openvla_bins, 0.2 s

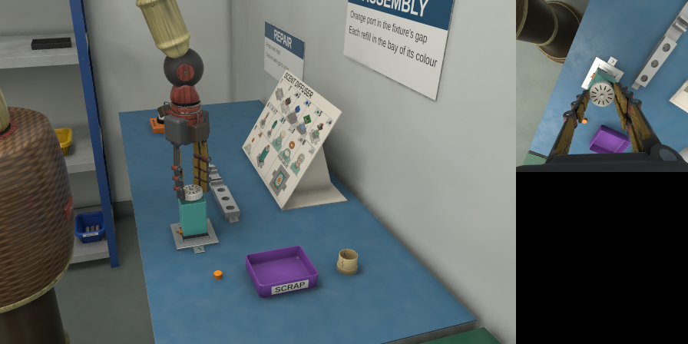R -155 33 1121, -1 89 45, 66 -33 68, 49. Base. Camera 670, 1 -89 -45

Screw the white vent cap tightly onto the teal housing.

128 128 128 127 199 164 87 128 128 128
